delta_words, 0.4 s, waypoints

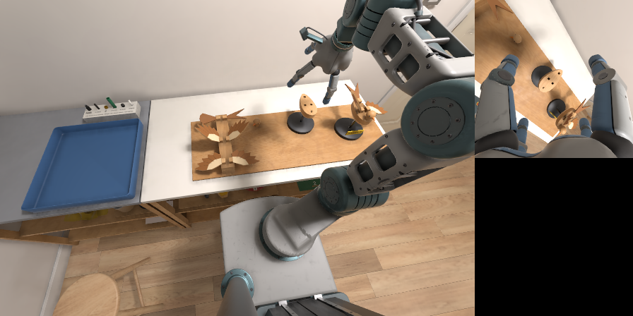R 272 412 550, 4 91 41, 96 -16 25, 160, tips 0 -93 158, 93 0 158, 0 93 158, -93 0 158. Base. Head -8 61. Camera 736, 0 88 48, 100 0 0

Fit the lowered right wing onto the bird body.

R left 140 up 17 near 25 tipaway 7 ccw 29 tipleft 1t500500500i500500500m500500500 B500500500 E499500
